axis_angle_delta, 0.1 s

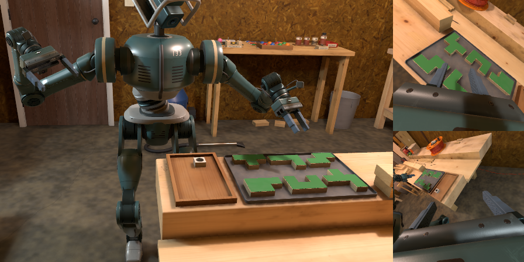R 343 -338 299, 56 65 -51, 65 -73 -21, 110. L 407 479 142, 69 35 -63, 50 -86 7, 50. Base. Camera 1476 -99 602, -90 17 -39, 16 99 5

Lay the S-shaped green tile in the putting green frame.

right position: 0.0 0.0 0.0
left position: -0.2 2.4 -1.2; rotation: 0.02 0.15 0.99 9.6
